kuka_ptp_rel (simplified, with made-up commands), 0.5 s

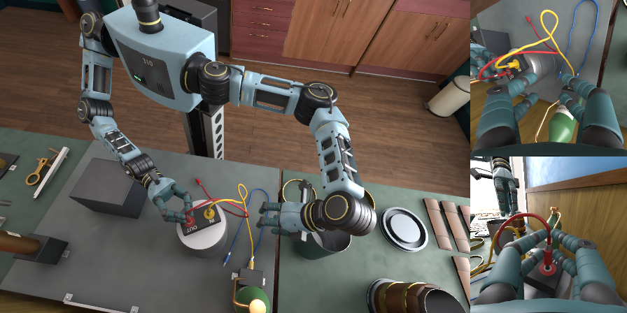R joints 45 -8 -80 77 28 -1 102, 383 342 262, 19 98 3, 98 -20 5, 2, tips 18 -8 131, 19 10 132, -19 12 131, -19 -14 131. L joints 89 113 -84 88 120 -100 -91, 281 547 289, 11 -49 -86, -30 81 -50, 34, tips 18 25 131, 19 -25 131, -19 -25 131, -19 25 131. Torso joints 741. Base. Camera 469 530 846, -47 -25 -85, -53 85 4

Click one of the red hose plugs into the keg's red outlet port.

R: PTP_REL {A1 0.07, A2 -0.11, A3 -0.29, A4 -0.63, A5 0.14, A6 0.54, A7 -0.01}
R: GRIP(0.0)
L: PTP_REL {A1 -0.02, A2 -0.12, A3 -0.05, A4 -0.22, A5 0.00, A6 -0.02, A7 -0.10}
L: GRIP(34.3)
